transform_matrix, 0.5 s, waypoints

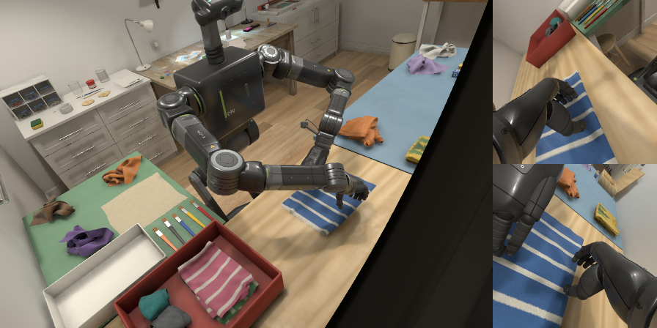R 510 48 844, -1 0 -100, 5 100 0, 52, tips 15 13 125, 21 80 126, 4 81 126, -13 81 122, -28 83 110. L 348 60 842, -1 -1 -100, -2 100 -1, 52, tips 14 -13 124, 21 -80 125, 4 -81 125, -13 -81 122, -27 -83 109. Base. Camera 841 -563 1619, -63 44 -64, 68 72 -17
right matrix: -0.999 0.054 -0.007 0.510 0.054 0.999 0.000 0.048 0.007 -0.001 -1.000 0.844; gripper: 0.052; thumb: 0.015 0.013 0.125; index: 0.021 0.080 0.126; middle: 0.004 0.081 0.126; ring: -0.013 0.081 0.122; little: -0.028 0.083 0.110
left matrix: -1.000 -0.020 -0.006 0.348 -0.020 1.000 -0.011 0.060 0.006 -0.010 -1.000 0.842; gripper: 0.052; thumb: 0.014 -0.013 0.124; index: 0.021 -0.080 0.125; middle: 0.004 -0.081 0.125; ring: -0.013 -0.081 0.122; little: -0.027 -0.083 0.109
base: 0.000 0.000 0.000

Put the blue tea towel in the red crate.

right matrix: -0.999 0.042 0.000 0.511 0.042 0.999 -0.001 0.054 0.000 -0.001 -1.000 0.810; gripper: 0.045; thumb: 0.015 0.021 0.124; index: 0.021 0.077 0.126; middle: 0.004 0.079 0.125; ring: -0.013 0.075 0.122; little: -0.028 0.077 0.110
left matrix: -1.000 -0.015 0.003 0.348 -0.015 1.000 -0.006 0.054 -0.003 -0.006 -1.000 0.811; gripper: 0.046; thumb: 0.015 -0.017 0.124; index: 0.021 -0.079 0.125; middle: 0.004 -0.080 0.125; ring: -0.013 -0.079 0.122; little: -0.027 -0.080 0.109
